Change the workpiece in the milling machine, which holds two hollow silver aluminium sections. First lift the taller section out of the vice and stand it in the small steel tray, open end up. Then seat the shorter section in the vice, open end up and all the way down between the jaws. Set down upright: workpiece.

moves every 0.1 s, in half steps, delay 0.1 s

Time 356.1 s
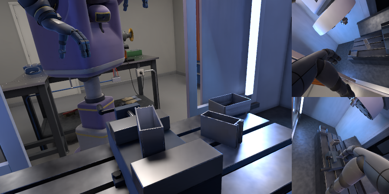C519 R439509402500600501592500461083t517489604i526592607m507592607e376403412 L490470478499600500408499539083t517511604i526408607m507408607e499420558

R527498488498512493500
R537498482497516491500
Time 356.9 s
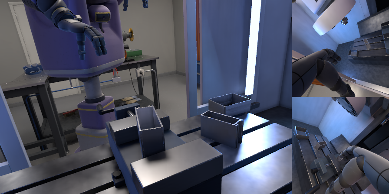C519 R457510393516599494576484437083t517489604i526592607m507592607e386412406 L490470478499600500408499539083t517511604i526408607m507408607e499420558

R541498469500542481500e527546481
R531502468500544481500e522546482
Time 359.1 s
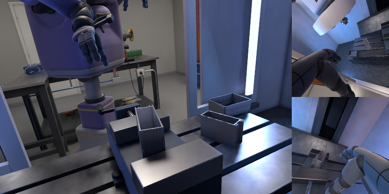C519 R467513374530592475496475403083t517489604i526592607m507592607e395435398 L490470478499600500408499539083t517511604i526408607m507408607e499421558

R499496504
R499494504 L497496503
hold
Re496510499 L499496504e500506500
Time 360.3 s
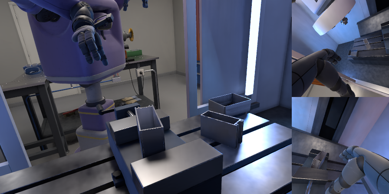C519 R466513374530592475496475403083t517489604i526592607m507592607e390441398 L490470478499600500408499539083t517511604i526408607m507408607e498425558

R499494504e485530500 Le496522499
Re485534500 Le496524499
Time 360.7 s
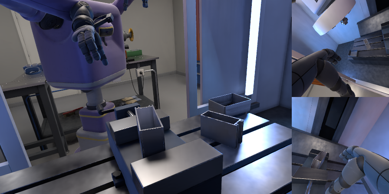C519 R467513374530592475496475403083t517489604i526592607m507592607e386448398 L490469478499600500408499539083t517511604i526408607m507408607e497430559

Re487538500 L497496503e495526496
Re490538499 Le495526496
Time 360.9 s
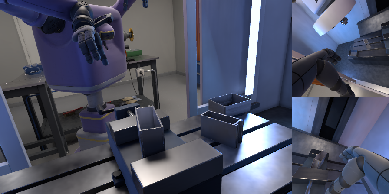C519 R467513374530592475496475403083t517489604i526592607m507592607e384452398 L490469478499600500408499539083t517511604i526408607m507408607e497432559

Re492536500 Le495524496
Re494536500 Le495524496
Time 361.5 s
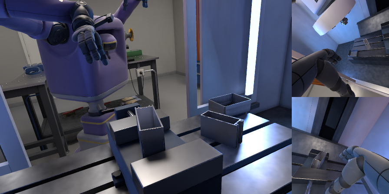C519 R467513374530592475496475403083t517489604i526592607m507592607e380465397 L490469478499600500408499539083t517511604i526408607m507408607e495440558

Re498536499 Le494524494
Re500536500 Le494526494
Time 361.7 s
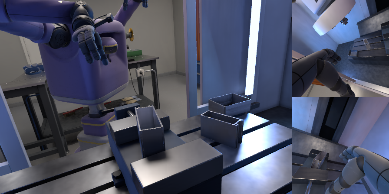C519 R467513374530592475496475403083t517489604i526592607m507592607e379469397 L490469478499600500408499539083t517511604i526408607m507408607e494443558

R499496504500502500500e501538498 Le494526494
Re503538499 Le494526492
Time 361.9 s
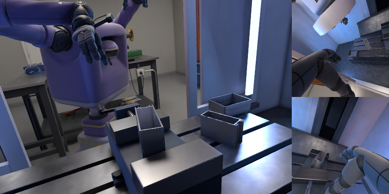C519 R467513374530592475496475403083t517489604i526592607m507592607e379473397 L490469478499600500408499539083t517511604i526408607m507408607e494445557

R497498501500500500500e503534499 Le492526491
Re503534499 Le492526491
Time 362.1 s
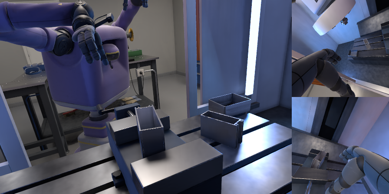C519 R467513374530592475495475403083t517489604i526592607m507592607e379478397 L490469478499600500408499539083t517511604i526408607m507408607e493448556

Re504534499 Le492524491
Re506526500 Le494520494
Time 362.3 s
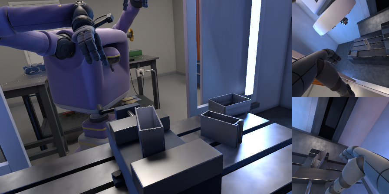C519 R466513374530592475496475403083t517489604i526592607m507592607e379482397 L490469478499600500408499539083t517511604i526408607m507408607e492451556

Re506518500 L499500504e495518494
R499496504e506514500 Le497514495
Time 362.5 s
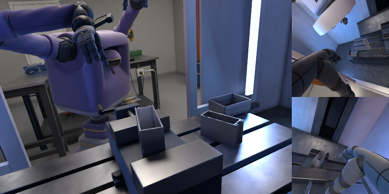C519 R466513374530592475496475403083t517489604i526592607m507592607e379485397 L490469478499600500408499539083t517511604i526408607m507408607e491453555

R499498504e506512500 Le497512495
Re504510499
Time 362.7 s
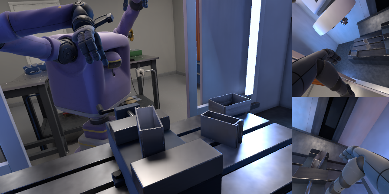C519 R467513374530592475496475403083t517489604i526592607m507592607e379487397 L490469478499600500408499539083t517511604i526408607m507408607e491454555

hold
hold
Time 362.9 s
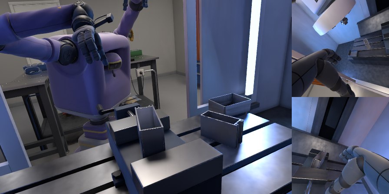C519 R466513374530592475496475403083t517489604i526592607m507592607e379488397 L490470478499600500408499539083t517511604i526408607m507408607e490455554

hold
hold
hold
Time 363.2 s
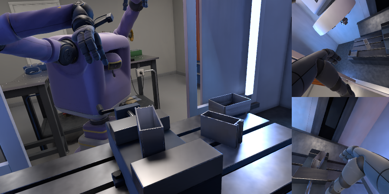C519 R466513374530592475496475403083t517489604i526592607m507592607e379489396 L490469478499600500408499539083t517511604i526408607m507408607e490455554

hold
R498498499
R493496496498502499500
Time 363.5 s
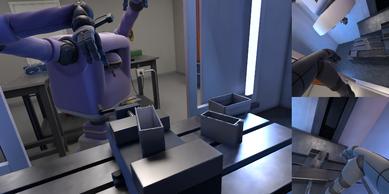C519 R466513374530592475496475403083t517489604i526592607m507592607e379489396 L490470478499600500408499539083t517511604i526408607m507408607e490455554

R489496488499506497500
R485496483499508496500
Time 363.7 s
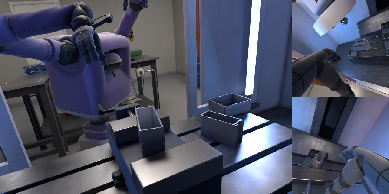C519 R466513373530592474495474404083t517489604i526592607m507592607e379489396 L490470478499600500408499539083t517511604i526408607m507408607e490455554

R480494477497508495500e487508502
R477494472497508495500e482508503
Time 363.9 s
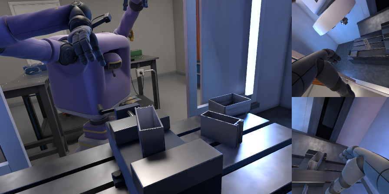C519 R464513370530591473491474404083t517489604i526592607m507592607e378491396 L490470478499600500408499539083t517511604i526408607m507408607e490455554

R474496469497510495500e485512502
R473500466497512495500e485518500
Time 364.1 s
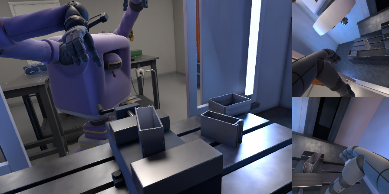C519 R462513367531590471488474404083t517489604i526592607m507592607e376492397 L490470478499600500408499539083t517511604i526408607m507408607e490456554

R471502466497512495500e487518500
R472504464498512493500e485524500
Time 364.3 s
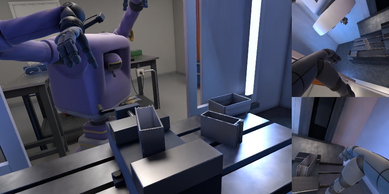C519 R459513363532590469483473405083t517489604i526592607m507592607e374494396 L490470478499600500408499539083t517511604i526408607m507408607e490455554

R473506464498512493500e490524499
R477510468497512495500e492528498
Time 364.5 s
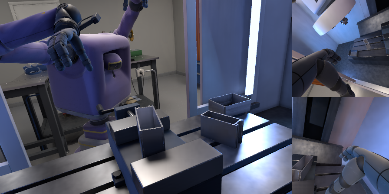C519 R456514358533588467478473406083t517489604i526592607m507592607e372497396 L490469478499600500408499539083t517511604i526408607m507408607e490455554

R480512471497510495500e499528497
R486514472497510495500
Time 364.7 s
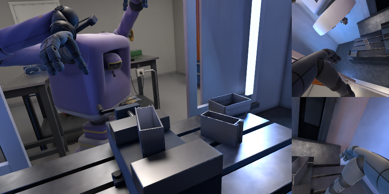C519 R454515355533588465473473407083t517489604i526592607m507592607e372501396 L490470478499600500408499539083t517511604i526408607m507408607e490455554

R491516476497508495500e504534495
R496516480497506495500e511538493
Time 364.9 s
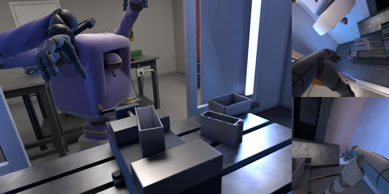C519 R453517351533587463470473409083t517489604i526592607m507592607e372503396 L490470478499600500408499539083t517511604i526408607m507408607e490455554

R503514482497504495500e515538492
R509514486497504497500e517536493
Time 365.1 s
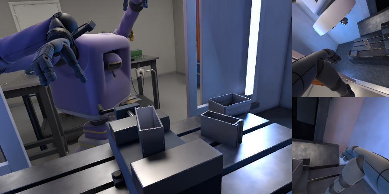C519 R454519349534586462467473409083t517489604i526592607m507592607e372507395 L490470478499600500408499539083t517511604i526408607m507408607e490456554

R515508492495502496500e523528493
R521508494495502496500e530530493
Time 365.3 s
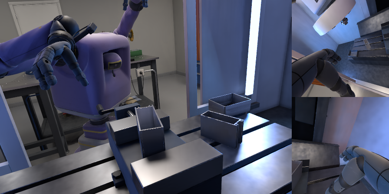C519 R455521347535585460466472410083t517489604i526592607m507592607e374510395 L490470478499600500408499539083t517511604i526408607m507408607e490455555

R525502495494500498500e532524493
R525500500494498498500e529518494
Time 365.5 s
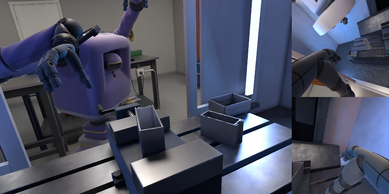C519 R458521346536584459465471411083t517489604i526592607m507592607e376513394 L490470478499600500408499539083t517511604i526408607m507408607e490456554

R525496501494498498500e525514495
R525494501494498500500e531512495
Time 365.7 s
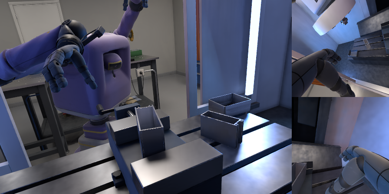C519 R461521345537583457466469411083t517489604i526592607m507592607e379515394 L490470478499600500408499539083t517511604i526408607m507408607e490455554

R524492503494498500500e526510496
R522490505494498498500e522506496
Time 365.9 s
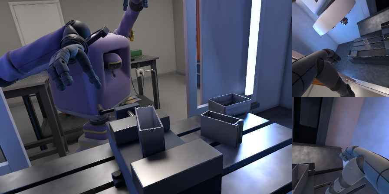C519 R464521345537582456467467412083t517489604i526592607m507592607e382516393 L490470478499600500408499539083t517511604i526408607m507408607e490455554

R517490505494500498500e518504497
R513492504496500501500e520506498
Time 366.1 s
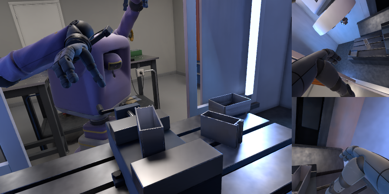C519 R466520346537581454467466412083t517489604i526592607m507592607e384516393 L490470478499600500408499539083t517511604i526408607m507408607e490455554

R510492503e515504498
R505494504498498499500
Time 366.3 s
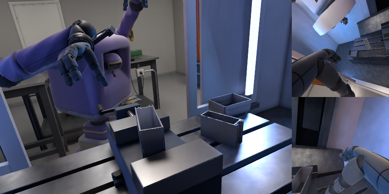C519 R467520346537580453467464413083t517489604i526592607m507592607e386517392 L490470478499600500408499539083t517511604i526408607m507408607e490455554

hold
hold
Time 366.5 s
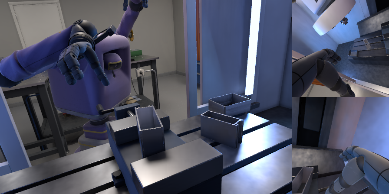C519 R468520346538580453467464413083t517489604i526592607m507592607e386517392 L490470478499600500408499539083t517511604i526408607m507408607e490455554

hold
R511502499502514492500t500501500i500499500m500499500
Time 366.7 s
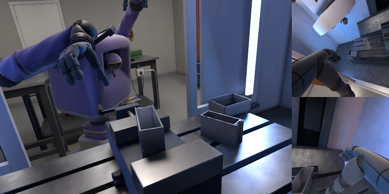C519 R468520346538580453467464413083t517489604i526592607m507592607e386517392 L490470478499600500408499539083t517511604i526408607m507408607e490455554

R525508495505526485500m500499500
R533510494505530483500t500505502i500497501m500498501
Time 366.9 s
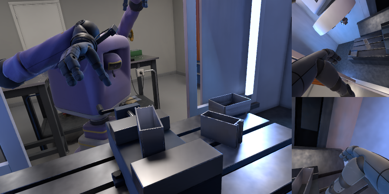C519 R470520345538579452460467415083t517490604i526591607m507591607e388518392 L490470478499600500408499539083t517511604i526408607m507408607e490455554

R530508493505532483500t500501500i500498500m500498500
R527508494505532483500
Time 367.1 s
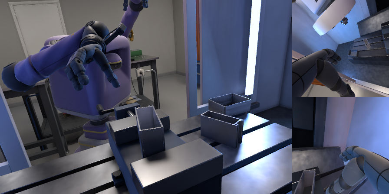C519 R473522344537578449449472419083t517492605i526590607m507590607e396521392 L490470478499600500408499539083t517511604i526408607m507408607e490455554

R529508494505530483500
R531508495505530483500
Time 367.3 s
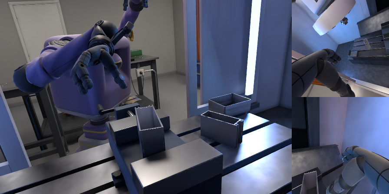C519 R476523343536577447438477425082t517492605i526589607m507589607e404523393 L490470478499600500408499539083t517511604i526408607m507408607e490455554

R530510493505532483500t500501501i500499500m500499500
R530508493505532483500
